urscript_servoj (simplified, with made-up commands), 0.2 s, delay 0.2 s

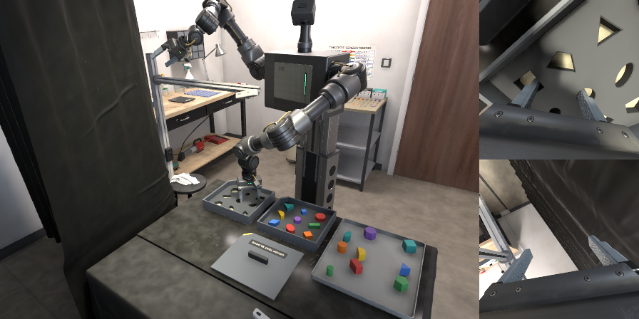R joints 161 32 -147 121 -81 -12 -130, 528 -471 657, 60 -62 -50, 80 44 41, 110. L joints 66 -6 -115 77 -63 -19 51, 397 -17 26, 0 0 -100, 84 -55 0, 73. Torso joints 859. Base. Camera 1201 874 815, -58 -69 -43, -75 66 -4
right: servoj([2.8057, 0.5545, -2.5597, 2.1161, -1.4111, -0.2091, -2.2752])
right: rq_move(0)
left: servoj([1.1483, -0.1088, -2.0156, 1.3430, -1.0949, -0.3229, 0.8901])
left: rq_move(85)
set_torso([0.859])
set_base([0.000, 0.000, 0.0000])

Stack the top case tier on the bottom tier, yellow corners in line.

right: servoj([2.8097, 0.5543, -2.5591, 2.1222, -1.4132, -0.2077, -2.2708])
left: servoj([1.2133, -0.0834, -1.9599, 1.4733, -1.1812, -0.3215, 0.9849])
left: rq_move(108)
set_base([0.000, 0.000, -0.0002])
